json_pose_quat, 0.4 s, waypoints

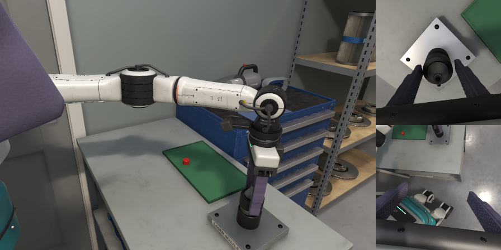R 338 -159 534, 16 39 -90, 42 -86 -30, 128. L 631 191 99, 0 0 -100, 19 98 0, 69. Base. Camera 408 -280 533, 10 90 -43, 99 -9 4
{"right": {"position": [0.338, -0.159, 0.534], "rotation": [0.181, -0.956, -0.198, -0.121], "gripper": 0.128}, "left": {"position": [0.631, 0.191, 0.099], "rotation": [0.000, -0.093, -0.996, 0.000], "gripper": 0.069}, "base": [0.000, 0.000, 0.000]}

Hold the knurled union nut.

{"right": {"position": [0.338, -0.158, 0.534]}, "left": {"position": [0.630, 0.191, 0.100], "rotation": [0.001, 0.053, -0.999, 0.000]}, "base": [-0.001, 0.000, 0.001]}
